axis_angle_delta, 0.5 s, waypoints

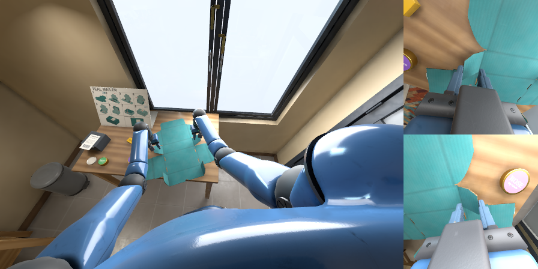R 619 -157 64, 0 8 -100, -1 -100 -8, 37. L 619 138 64, 0 -7 -100, 0 -100 7, 37. Base. Camera 97 -22 862, 55 -17 -82, -30 -95 0

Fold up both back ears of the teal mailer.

right position: 0.0 5.4 1.3; rotation: 1.00 0.01 0.06 4.7; gripper: 3.1
left position: -0.1 -5.3 1.3; rotation: -1.00 0.01 0.02 5.1; gripper: 3.1
base: 0.0 0.0 0.0
